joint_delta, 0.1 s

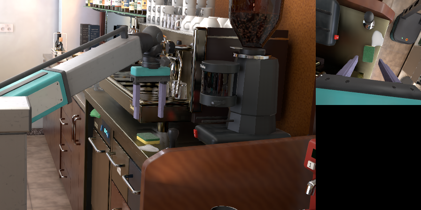R joints 56 107 304 0 -107 -64, 491 -654 95, 0 0 -100, -13 99 0, 80. Torso joints 673. Camera -1164 -150 483, 93 -30 -20, -30 -95 5

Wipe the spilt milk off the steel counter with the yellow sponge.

R502483492500517493500
